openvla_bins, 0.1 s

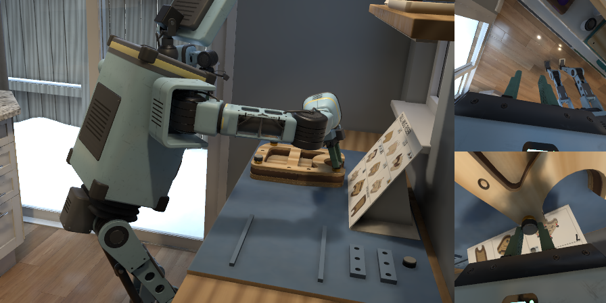R 379 38 1606, 27 95 15, 48 -26 83, 30. L -92 -186 1992, -6 94 33, 14 34 -93, 35. Base. Camera 638, 5 -94 -33

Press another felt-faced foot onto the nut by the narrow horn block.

129 131 129 128 128 128 1 128 128 128 128 128 128 82 128 128 128
